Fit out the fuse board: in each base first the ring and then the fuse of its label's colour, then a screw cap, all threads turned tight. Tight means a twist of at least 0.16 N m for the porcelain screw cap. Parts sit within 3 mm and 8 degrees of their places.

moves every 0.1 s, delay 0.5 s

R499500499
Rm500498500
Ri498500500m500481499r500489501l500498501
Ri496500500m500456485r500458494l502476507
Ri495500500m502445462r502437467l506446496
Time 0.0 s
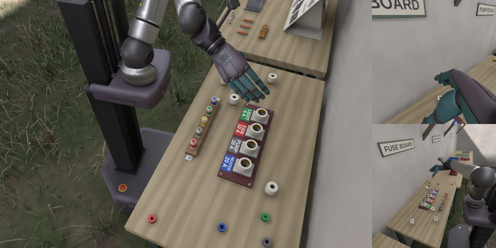C552 R550630387570572504521485403096t515488623i521606624m504606625r487607622l472604602e489589496

Rm502460457r503450448l507440468
Ri498500500m502483470l505463455
Rr501497480l501490465
Rm500499494l500500486
Rm500500495r500501495l500501494
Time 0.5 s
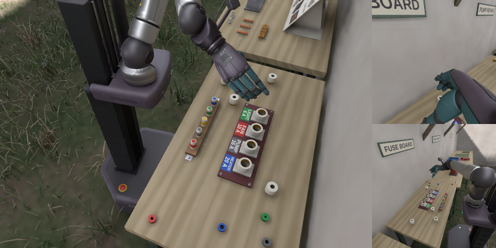C552 R551630387570572504521485403085t515488623i518605624m504571617r487576620l473588608e489589496

B495498496
Rr500500498 B484493488
Rr500500499 B468487476
B456482467
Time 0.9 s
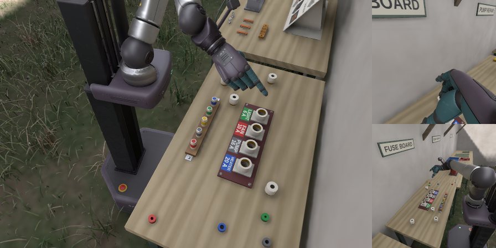C552 R551630387570572504521485403072t515488623i515605624m506543579r490539570l478538564e489589496

B450480462
B453481464
B462485471
B477491483
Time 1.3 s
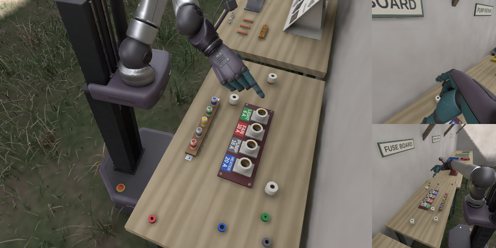C552 R546630384570572502519485403072t515488623i515605624m506543574r490540567l479539560e487589495

hold
hold
hold
hold
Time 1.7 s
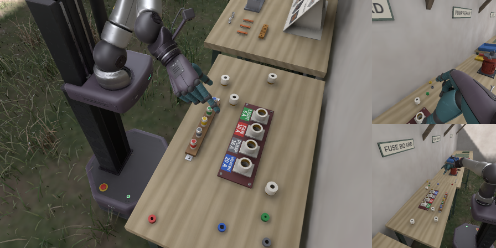C552 R517630371570571495509485402072t515488623i515606624m506543574r490540566l479539560e471589488

hold
hold
hold
hold
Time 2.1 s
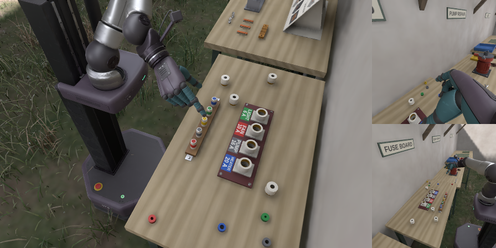C552 R512630369570572494507485401072t515488623i515606624m506543574r490540566l479539560e466589486

R493507493501503500500t500504501i500496501
R487516486501506499500t500512501i500489501
R478528476502511498500t500512501i500487501
R471538468502514498500t500513500i500487500
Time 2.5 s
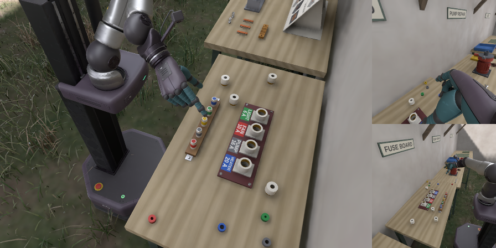C552 R512630369570572494507485401072t515488623i515606624m506543574r490540566l479539560e467589486

R467544464503516498500t500512500i500487500
R464548461503518498500t500513500i500487500
R463549461503519498500t500513500i500489500
R463549460503519498500t500511499i500490499m500500499r500500499l500500499
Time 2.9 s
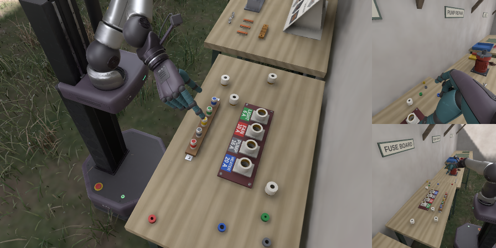C552 R511631368570572493505485401064t515493624i515600625m506543574r490540566l479539560e467588485

R463549461503518498500t500501500i500497500m500501500r500501500l501500500
R464549460503518498500t500498500m500500501r500500501
R463549461504518498500t501514498i501485498m500500499r500500499l500500499
R463549460504519498500t500502500i499500500m500500501r499500500l499500500
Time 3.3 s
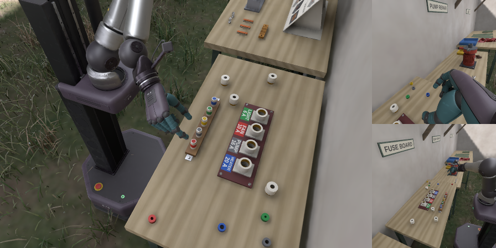C552 R501646355569570482487489402036t515511624i515580625m506543574r490540566l479539560e471585476

R463548461504519498500m500500501r499500500l500500501
R464548461503519498500i499508501m500500501r500500501l500500501
R466546463503517498500
R469542466502516498500
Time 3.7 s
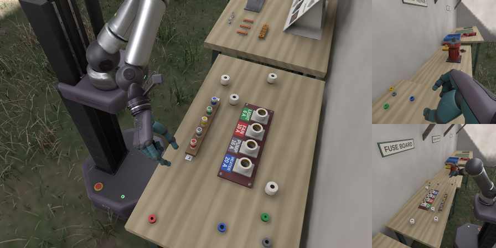C552 R491661342566569471467492406028t515516624i516575625m506544574r490540566l479539560e484588460

R474535472502513498500
R479527479502511499500
R485518486
R490511491501505500500
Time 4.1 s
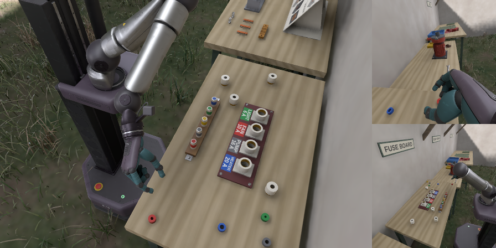C552 R482674331562569463451496413025t515519624i515574625m506543575r490540566l478539560e498600443

hold
hold
R499500499
hold
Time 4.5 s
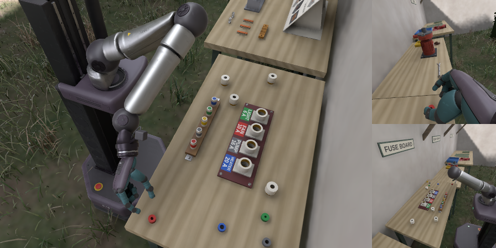C552 R473687320556569455438500422026t515518624i515575625m506543575r490540566l478539560e505611429

hold
hold
R503499499500499500500
R506502498
R508517498500498499500
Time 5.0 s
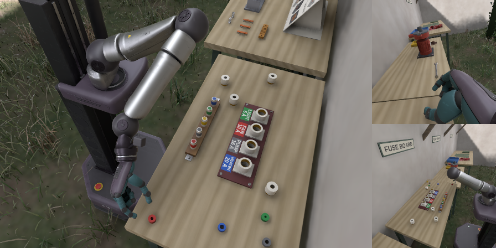C552 R471689318555570453435500424026t515518624i515575625m506543575r490540566l478539560e506613426

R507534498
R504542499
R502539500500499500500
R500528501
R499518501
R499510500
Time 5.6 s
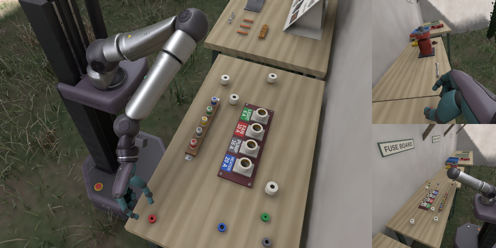C552 R473690317555569454436500423026t515518624i515575625m506543575r490540566l478539560e506614426

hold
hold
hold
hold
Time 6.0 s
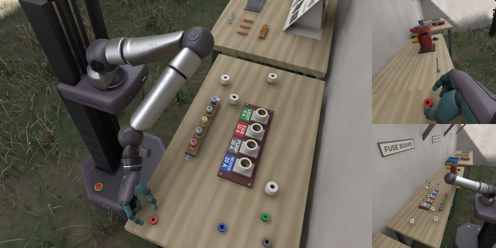C552 R474701317556569455437500422026t515518624i515575625m506543575r490540566l478539560e511628423

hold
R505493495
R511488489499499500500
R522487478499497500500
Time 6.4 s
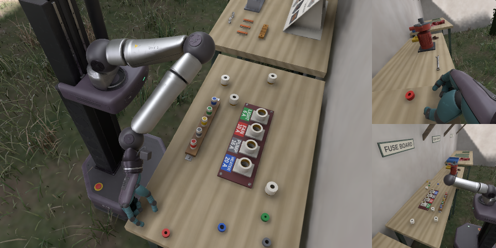C552 R474704317556569455437500422026t515518624i515575625m506543575r490540566l478539560e512631423

R528492471499496500500
R528500471
R524506476500497499500
R515509485
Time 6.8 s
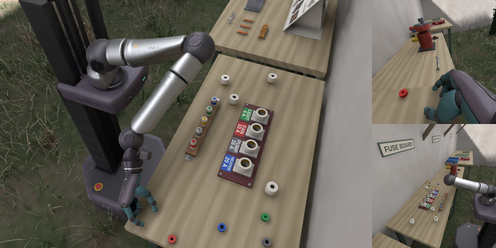C552 R474704317556569455437500422026t515518624i515575625m506543575r490540566l478539560e511630423

R508509492
hold
hold
hold
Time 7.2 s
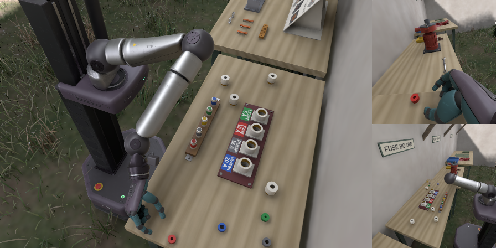C552 R482701310558569456440500420026t515518624i515575625m506543575r490540566l478539560e510627421

hold
R502490498
R505482496499499500500
R509484492
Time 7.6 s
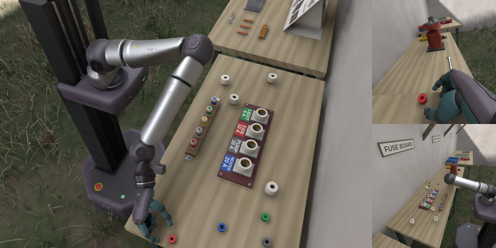C552 R486704306559569457441500419026t515518624i515575625m506543575r490540566l478539560e510630419

R510494491
R509503492500499500500
R505507495
hold
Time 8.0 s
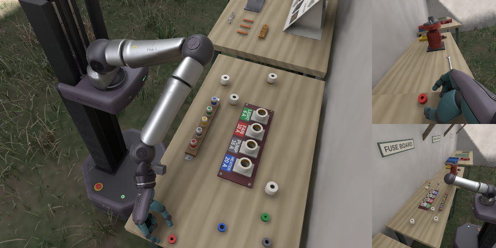C552 R486704306559569457441500419026t515518624i515575625m506543575r490540566l478539560e510630419

R500503500
hold
hold
hold
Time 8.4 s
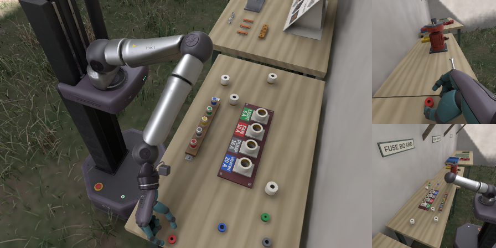C552 R490701303559568457442500419026t515518624i515575625m506543575r490540566l478539560e510627418

hold
hold
hold
R498499500
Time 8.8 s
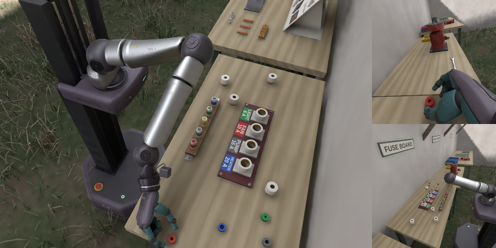C552 R490702303559568458442500418026t515518624i515575625m506543575r490540566l478539560e510629418

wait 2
R500500500
R501501499
R503503498
R503505498
R503506498
R503506498
R502506498
R501505499
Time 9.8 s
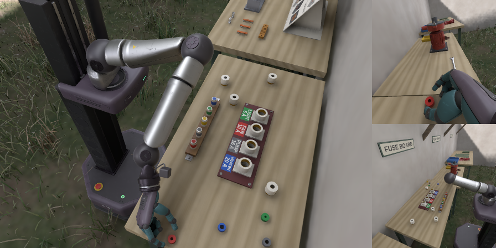C552 R490703303559568458442500418026t515518624i515575625m506543575r490540566l478539560e510629418

R500506500
R500506500e501504499
R499506500e501505499
R499505500e501504499
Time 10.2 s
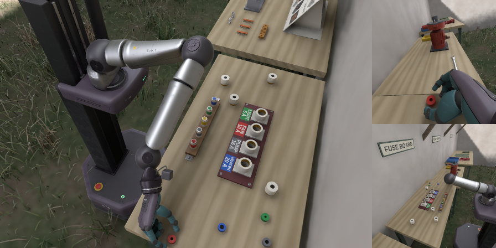C552 R492705302559568458442500418026t515518624i515575625m506543575r490540566l478539560e510630417

R499504501e501504500
Re500503499
R500499500t498500500
Rt497500500
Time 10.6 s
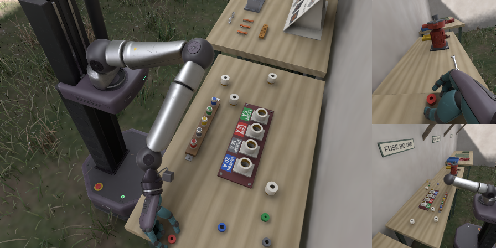C552 R492706302559568458442500418026t515518624i515575625m506543575r490540566l478539560e511632417

Rt496500500l501500500
hold
Rt497500500
Rt497500500
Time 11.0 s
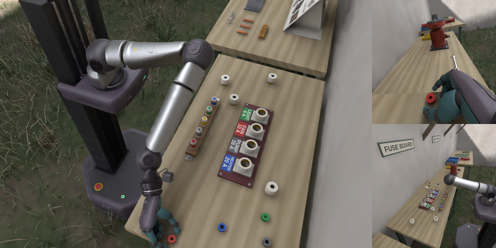C552 R492707302560568458442500418026t518518624i515575625m506543575r490540566l478539560e511633417

Rt498510500i500490500
Rt499512500i500488500
Rt499512500i500488500
Rt499505500i500499500
Rt499504500
Rt500501499i501494499
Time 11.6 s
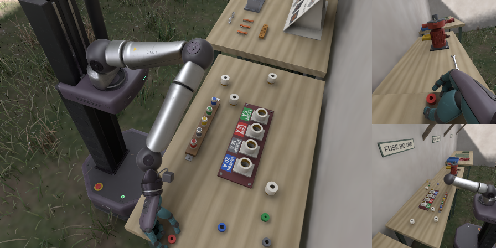C552 R492707302559568458442500418026t516518624i515575625m506543575r490540566l479539560e511632417

Rt500503499i501491499m500500497r500500498l500500498
Rr500500497
R500497501m500500497r500500497l500500497
R501490502i500495498m500500497r500500497
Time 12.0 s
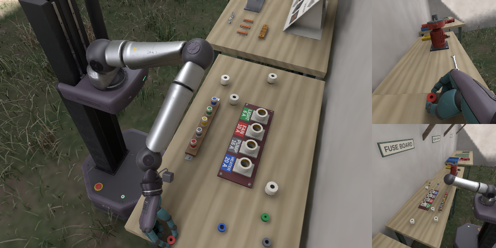C552 R492707302559568458442500419011t516529625i515566626m506543575r490540566l479539560e511632417

R505481508500498500500m500500497l500501498
R512473517500497500500
R521470529500494500500r500501498l500501499
R531471540500493500500
